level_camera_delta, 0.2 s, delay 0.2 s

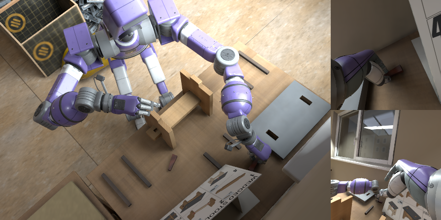R -157 985 525, 73 66 18, 65 -60 -46, 17, tips 15 24 125, 15 70 126, 6 43 74, -10 40 66. L 218 1316 423, 0 100 0, -85 1 52, 2, tips 15 -34 124, 17 -58 125, 6 -44 69, -10 -40 61. Base. Camera 1332, -10 89 45, 99 12 0

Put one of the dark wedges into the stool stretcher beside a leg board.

R500500500500500500499t500500500i500500500m500500500r500500500 L480432503494525510498t502484494i502516494m500500497r500499497
